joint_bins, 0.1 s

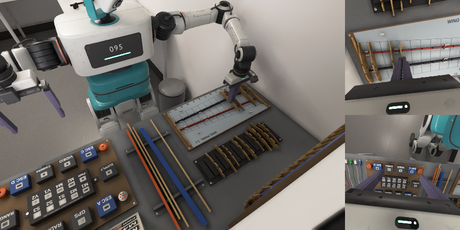R joints 116 79 -77 131 -59 114 -120, 270 -316 1052, 0 0 -100, 0 100 0, 128. L joints 56 92 -63 113 -92 83 24, 347 462 847, 1 0 -100, 4 -100 0, 3. Torso joints 315. Base. Camera 799 -117 1535, -56 30 -77, 47 88 1

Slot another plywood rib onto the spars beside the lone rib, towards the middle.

128 128 128 128 128 128 128 255 127 128 127 128 127 127 128 1 128 128 128 128
